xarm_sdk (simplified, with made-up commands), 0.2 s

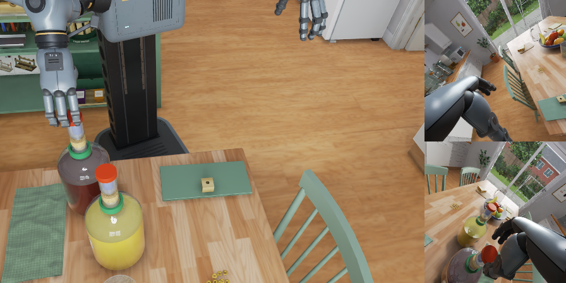R 518 -347 345, -1 0 -100, 96 -29 -1, 53, tips 17 12 124, 27 82 125, 6 82 125, -16 82 121. L 566 198 473, 0 0 -100, -100 0 0, 96, tips 17 13 122, 29 -106 123, 6 -107 125, -18 -107 121. Camera 1181 -431 939, -55 39 -73, 49 87 9
right.set_servo_cartesian([517.7, -347.4, 345.4, -179.3, 0.1, 73.0])
right.set_gripper_position(471)
right.move_thumb(16.9, 12.2, 123.7)
right.move_index(26.7, 81.8, 124.6)
right.move_middle(5.6, 82.0, 124.6)
right.move_ring(-15.8, 82.3, 121.2)
left.set_servo_cartesian([565.6, 197.9, 473.4, 180.0, 0.0, -90.0])
left.set_gripper_position(850)
left.move_thumb(16.8, 12.6, 122.0)
left.move_index(29.1, -106.0, 123.5)
left.move_middle(5.6, -106.9, 124.6)
left.move_ring(-18.0, -107.0, 121.0)

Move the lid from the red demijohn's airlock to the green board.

right.set_servo_cartesian([517.0, -346.4, 341.2, -179.4, 0.1, 73.1])
right.set_gripper_position(441)
right.move_thumb(16.9, 14.2, 123.7)
right.move_index(26.7, 78.8, 124.6)
right.move_middle(5.6, 79.0, 124.6)
right.move_ring(-15.8, 79.3, 121.2)
left.set_servo_cartesian([565.4, 198.5, 473.3, 180.0, 0.0, -90.0])
